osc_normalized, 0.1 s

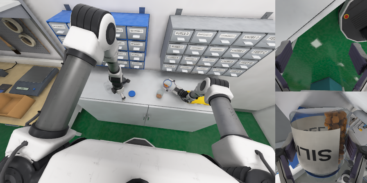R 682 -198 98, 62 78 -4, -64 48 -61, 78. L 480 196 129, -5 8 -100, -66 -75 -2, 96. Camera 127 7 767, 54 7 -84, 12 -99 0

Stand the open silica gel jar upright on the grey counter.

[-0.004, -0.026, -0.013, 0.056, 0.075, -0.050, -0.43, 0.000, 0.000, 0.000, 0.000, 0.000, 0.000, -1.00]
